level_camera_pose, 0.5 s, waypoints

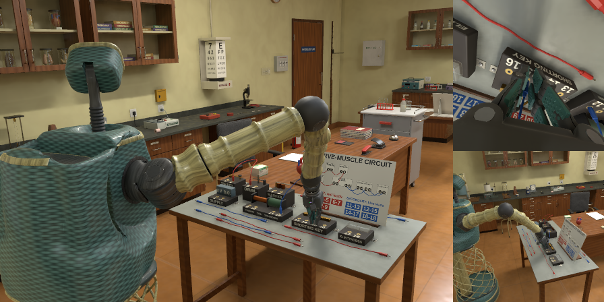R 375 751 1691, 16 94 30, -88 0 47, 11. Base. Camera 817, -1 24 97, 100 4 0
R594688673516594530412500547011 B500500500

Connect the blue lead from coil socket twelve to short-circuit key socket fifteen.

R593691673514596526412500547000
